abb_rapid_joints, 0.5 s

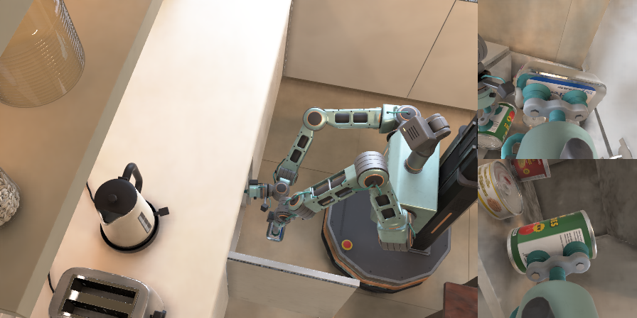R joints 85 -2 60 78 -27 69 4, 687 126 514, 97 22 0, 0 0 100, 0. L joints 157 -12 -17 119 -22 -30 3, 491 268 592, 15 -1 -99, 0 100 -1, 0. Torso joints 193. Camera 469 954 2368, 11 -46 -88, -97 -23 0
T_ROB_R: MoveAbsJ [85.2,-2.3,59.7,77.6,-27.3,68.6,3.5], vmax, fine, tool0;
T_ROB_R: g_MoveTo 0.0;
T_ROB_L: MoveAbsJ [157.0,-11.9,-17.3,119.2,-22.5,-30.3,3.0], vmax, fine, tool0;
T_ROB_L: g_MoveTo 0.0;
Set_torso [192.8];

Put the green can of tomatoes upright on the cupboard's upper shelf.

T_ROB_R: MoveAbsJ [78.8,-8.7,64.2,50.2,-19.3,49.4,9.2], vmax, fine, tool0;
T_ROB_L: MoveAbsJ [157.3,-12.3,-17.3,119.7,-22.3,-29.6,3.0], vmax, fine, tool0;
